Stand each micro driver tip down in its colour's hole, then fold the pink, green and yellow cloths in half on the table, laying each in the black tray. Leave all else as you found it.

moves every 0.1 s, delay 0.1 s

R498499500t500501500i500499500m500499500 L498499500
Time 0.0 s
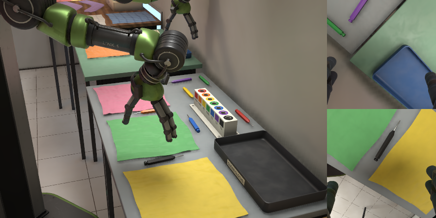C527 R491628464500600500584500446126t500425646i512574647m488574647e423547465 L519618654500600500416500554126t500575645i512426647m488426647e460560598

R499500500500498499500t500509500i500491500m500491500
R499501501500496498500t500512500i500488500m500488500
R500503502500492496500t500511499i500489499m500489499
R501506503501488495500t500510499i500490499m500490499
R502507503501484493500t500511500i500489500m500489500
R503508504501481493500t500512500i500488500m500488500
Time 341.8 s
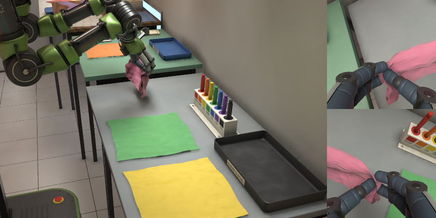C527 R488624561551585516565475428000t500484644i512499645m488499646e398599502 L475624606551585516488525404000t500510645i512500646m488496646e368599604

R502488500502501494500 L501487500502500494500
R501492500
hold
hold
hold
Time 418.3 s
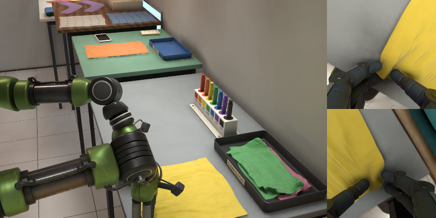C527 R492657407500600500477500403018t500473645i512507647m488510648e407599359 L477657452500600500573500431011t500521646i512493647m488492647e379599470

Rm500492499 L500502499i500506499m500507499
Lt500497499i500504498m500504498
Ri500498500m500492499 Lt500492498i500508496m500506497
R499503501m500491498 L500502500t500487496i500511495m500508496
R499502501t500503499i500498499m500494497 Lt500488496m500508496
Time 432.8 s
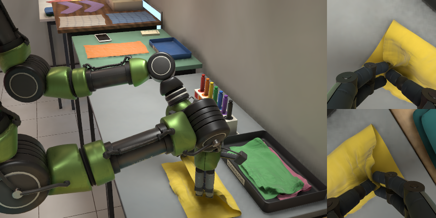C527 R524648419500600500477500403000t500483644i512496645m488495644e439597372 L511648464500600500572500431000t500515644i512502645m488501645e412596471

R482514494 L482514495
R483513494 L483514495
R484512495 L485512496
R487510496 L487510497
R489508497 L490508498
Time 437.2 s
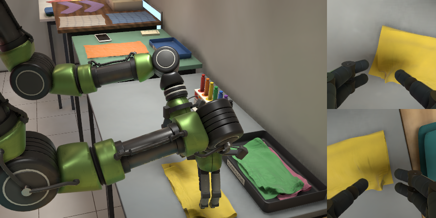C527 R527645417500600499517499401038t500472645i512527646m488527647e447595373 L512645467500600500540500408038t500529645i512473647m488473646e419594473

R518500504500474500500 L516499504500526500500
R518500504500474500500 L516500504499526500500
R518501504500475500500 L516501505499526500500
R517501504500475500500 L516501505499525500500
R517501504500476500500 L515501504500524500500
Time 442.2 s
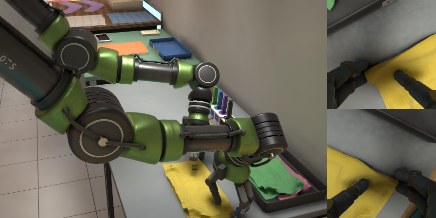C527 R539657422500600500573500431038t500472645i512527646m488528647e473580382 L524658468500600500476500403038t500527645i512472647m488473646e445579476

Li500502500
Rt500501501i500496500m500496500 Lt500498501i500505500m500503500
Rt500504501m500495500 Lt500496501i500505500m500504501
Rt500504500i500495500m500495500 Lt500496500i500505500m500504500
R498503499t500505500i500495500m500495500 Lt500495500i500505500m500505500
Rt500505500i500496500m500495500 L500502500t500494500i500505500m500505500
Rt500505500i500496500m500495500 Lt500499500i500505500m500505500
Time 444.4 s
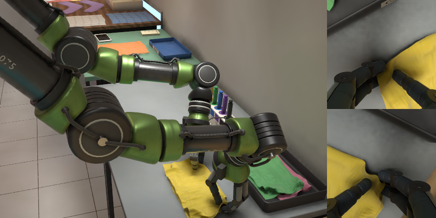C527 R539657422500600501573501431007t500477645i512502647m488501647e473580382 L524657468500600500476500403009t500524646i512497647m488498647e445579476

R499503499t500513496i500493496m500491496 Lt500485495i500511494m500508495
Rt500512496i500493497m500491496 L499502500m500507497
Ri500494497
Rt500509497 Li500506497
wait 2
R498498499 L499498501
R497493499 L498493501
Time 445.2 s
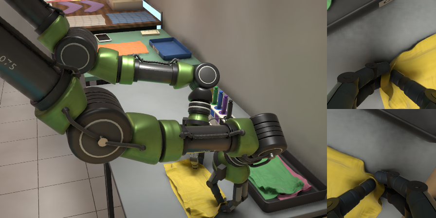C527 R539658422500600500573500431000t500483643i512498644m488497645e473580382 L524658468500600499476500403000t500518644i512504644m488501645e445579476

R497487499 L498487500
R496482500500500498500 L497481500501500498500
R496479500501500496500 L496479499501499496500
R495479500502501494500 L496479500502499494500
R496480500503501493500 L496480500502499493500
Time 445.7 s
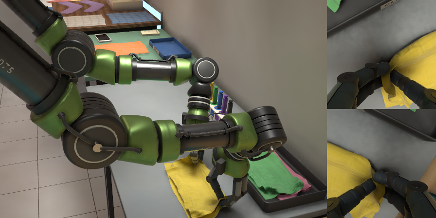C527 R539652422502600501573499431000t500484643i512498644m488497645e468583381 L524652468503600500477501403000t500517644i512504644m488501645e440583475

R496480500503501491500 L497480500503500491500
R497480500503500490500 L497480500503500490500
R496480500503500489500 L497480500503499489500
R496479500503501488500 L497479500503499488500
R496479501504501488500 L497479501503499488500
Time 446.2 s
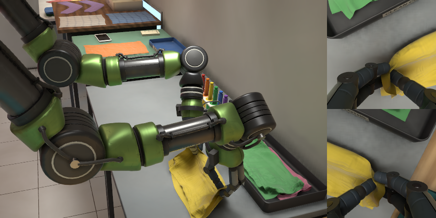C527 R538644422515599505572492431000t500484643i512498644m488497645e459589378 L524645468515599504478508403000t500517644i512504644m488501645e431588474

R497479501504501488500 L497479501504499488500
R497479501504501488500 L497480501504499488500
R497480501504501488500 L498479501504499487500
R497479501504501487500 L498479502504499487500
R497478502504501487500 L498478502504499487500
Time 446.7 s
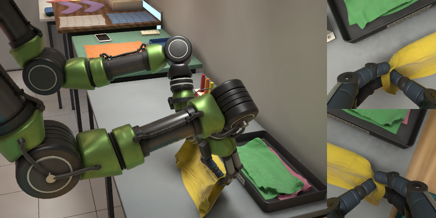C527 R537636423531594510569485429000t500484643i512498644m488497645e450593375 L523636469532594510482516403000t500517644i512504644m488501645e422593473

R497477502504500487500 L498477502504499487500
R498475502504500487500 L498475502504500488500
R498473502503501488500 L499474503503500488500
R498473502503501489500 L500473503503500489500
R498473503503501490500 L499474503503499490500
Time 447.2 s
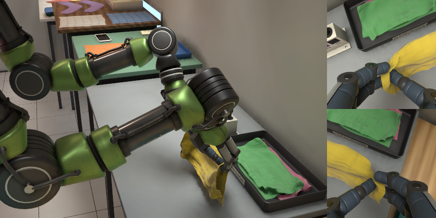C527 R537627424547587514565477427000t500484643i512498644m488497645e443596373 L523627470547587514486524404000t500517644i512504644m488502645e415595472

R498478503502500492500 L500477503502499492500
R498482502502500495500 L500482502502499494500
R499488501501500497500 L500489501
hold
L499497500
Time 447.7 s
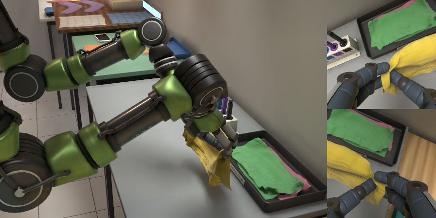C527 R537619424555582516562473426000t500484643i512498644m488497645e441596373 L524619471555582517489527404000t500517643i512504644m488502645e413596472

R499499500
hold
hold
hold
hold
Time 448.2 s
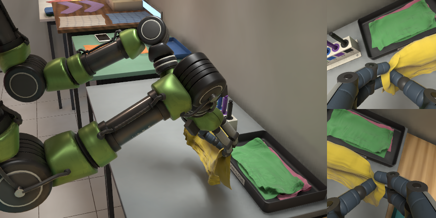C527 R537619425555582516562473426000t500484643i512498644m488497645e441596373 L524619471555582517489528405000t500517643i512504644m488502645e413596472

hold
B502500500
B512500500
B525500500
B536500501
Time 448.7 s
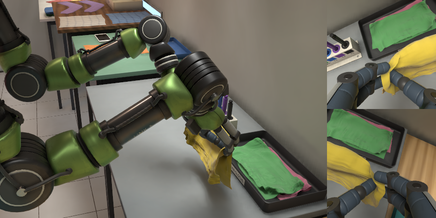C527 R540618425555582516562473426000t500484643i512498644m488497645e446596374 L527618472556581517489528405000t500517643i512504644m488502645e418596473

B539500501
B536501500
B525501500
B511500500
hold
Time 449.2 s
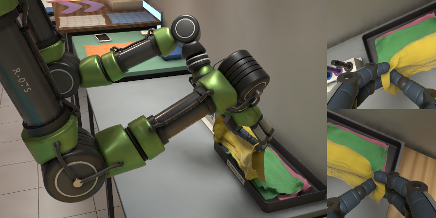C527 R558620431554582516562473427000t500484643i512498644m488497645e460596378 L544620478554582517489527404000t500517643i512504644m488502645e432596477

hold
hold
hold
L505503502
hold
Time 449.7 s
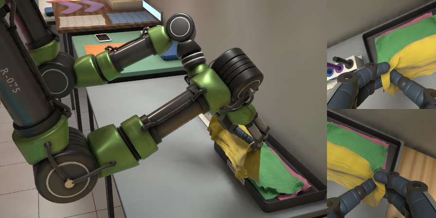C527 R556619430555582516562473426000t500484643i512498644m488497645e460596378 L543619477555582517489528404000t500517643i512504644m488502645e432596477

hold
hold
hold
hold
hold
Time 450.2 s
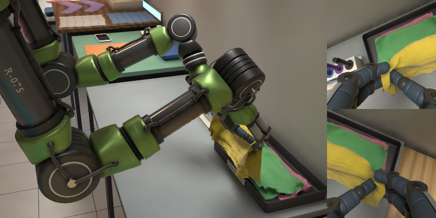C527 R555619430555582516562473426000t500484643i512498644m488497645e460596378 L542619477555582517489528404000t500517643i512504644m488502645e432596477

hold
hold
hold
hold
hold
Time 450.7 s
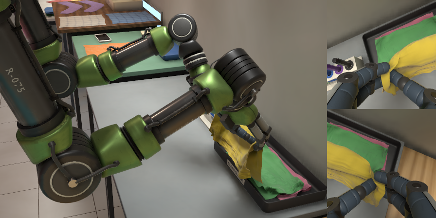C527 R556619430555582516562473426000t500484643i512498644m488497645e460596378 L542619477555582517489528404000t500517643i512504644m488502645e432596477

hold
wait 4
R501499501 L501499500
R504500501500500501500 L504500501500500501500
R509502503499500502500 L509502503500501502500
R513504504499499502500 L513504504499501503500
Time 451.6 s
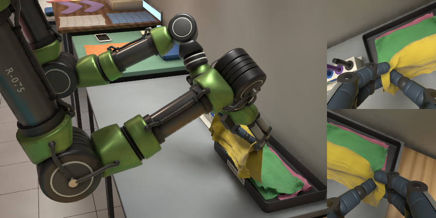C527 R556619431555582516562473426000t500484643i512498644m488497645e461596379 L543619477555582517489528404000t500517643i512504644m488502645e434595477

R515507504499499503500 L515508505499501503500
R515510504499499503500 L516511505499501503500
R514513504499499503500 L515514505499501503500
R513515504499499502500 L514515505499501503500
R513516504499500502500 L513516505
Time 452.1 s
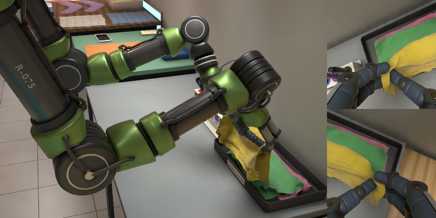C527 R563623432551585516564475428000t500484643i512498644m488497645e468594381 L549623479551585515486526404000t500517643i512504644m488502645e441593479

R513516504499500502500 L512517504500500503500
R513516504499500502500 L512517504
R512517504499499502500 L513517504500500502500
R512517504 L513517504500501502500
R512517504499499502500 L513517504
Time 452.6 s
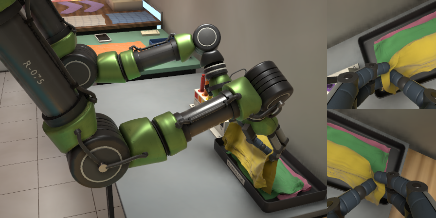C527 R568630434548586515565476428000t500484643i512498644m488497645e473591383 L555630481548586515485525404000t500517643i512504644m488502645e446590480

R513516504 L513517504499501502500
R513515504 L513516504
R513516503499500501500 L513516504
R513515504 L513515504500500501500
R513515503499500501500 L513515504
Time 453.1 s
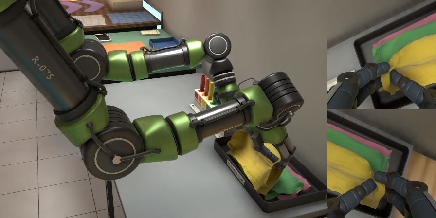C527 R574637436546587514566476429000t500484643i512498644m488497645e479588385 L561637482546588514484524404000t500517643i512504644m488502645e452587481

R513514504500500501500 L513514504500500501500
R512514504 L512513504
R512513504500500501500 L512513504
R512512504 L511512504500501501500
R512511503 L511511504
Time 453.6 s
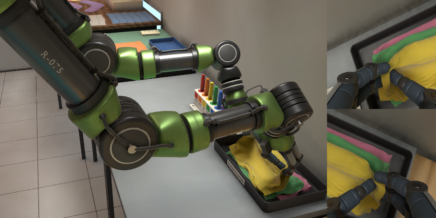C527 R579643437545588513567477429000t500484643i512498644m488497645e485584387 L566643484545588514483524404000t500517643i512504644m488502645e459583482

R511511503 L511510503
R510510503500500501500 L510510503500500501500
R509509503 L509509503
R509508503 L509508503
R508508503 L507507502
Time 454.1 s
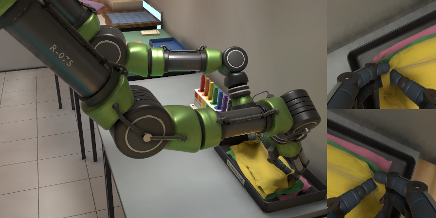C527 R584647439544589513567477429000t500484643i512498644m488497645e491580389 L571648485544589514482523404000t500517643i512504644m488502645e465578483

R507506502499499500500 L506506502
R505505502 L504505501
R504503501 L504503501
R502502501500500500500
R500500500
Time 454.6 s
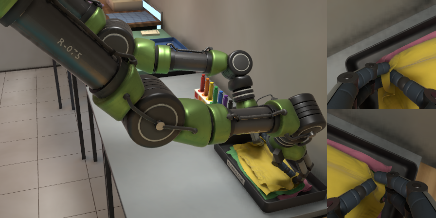C527 R587650440544589513568477430000t500484643i512498644m488497645e495577391 L573651486544589514482523404000t500517643i512504644m488502645e469574484

L499499500
hold
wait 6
R499498499t500506498i500498499m500496497 L499498501t500493498i500503498m500502498
R500497498t500497501i500512502m500511501 L499498502t500502500i500488502m500489501
R501497497t500488502i500522502m500524501 L499497503t500511502i500475503m500478502
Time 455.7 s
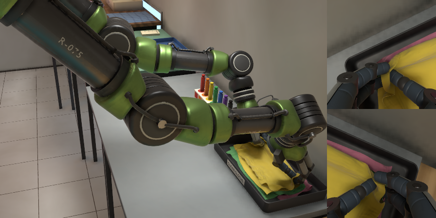C527 R587650440544589513567477430000t500485643i512500644m488499645e495576391 L574651486544589514482523404000t500516643i512501645m488500645e469574484

R502497497t500484502i500528502m500529501 L499497504t500515502i500471502m500473502
R502497497i500523501m500524501 L500497504i500472500m500473501
R501497497 L500497504
R501497497 L499498504i500493500m500493500
R501497497 L499498504i500500501m500500499
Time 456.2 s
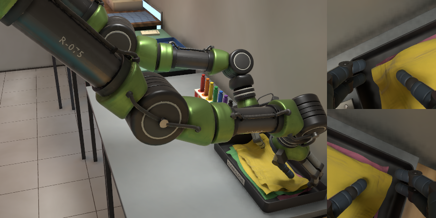C527 R588649438544589513568477430043t500469645i512529646m488529647e496576390 L574650488544589514482523404046t500531645i512468646m488468647e470574485

R502497497 L499497504i500502500m500502500
R501497497 L499497503
R501496497 L499495503
R500494497 L498493502
R500491497 L498491502
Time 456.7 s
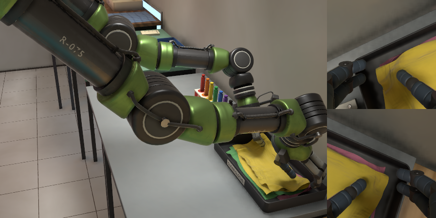C527 R589648437544589513568477430044t500469645i512530646m488530647e496576390 L574649489544589514482523404044t500531645i512470646m488470647e470573485

R499489496 L497489503
R499486495 L497487504
R500484495 L497484505
R500483495 L498483504
R499481496 L497481503
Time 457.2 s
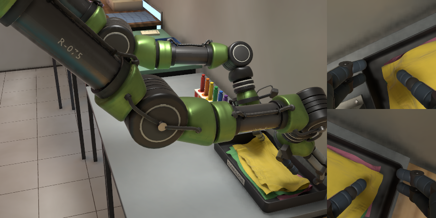C527 R589643436544589513567477430044t500469645i512530646m488530647e495577389 L574644491544589514482523404044t500531645i512470646m488470647e468575486

R496478496 L494478501
R491475497 L490475499
R485473496 L485473496
R481473495 L482472494
R484479495 L484480495
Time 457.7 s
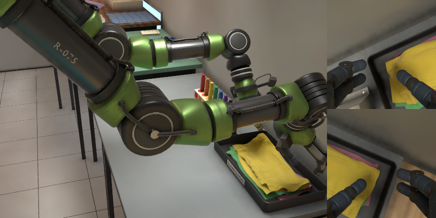C527 R586634434544589513567477430044t500469645i512530646m488530647e491580387 L570635491544589514482523404044t500531645i512470646m488470647e463579485

L490488497
hold
hold
hold
hold
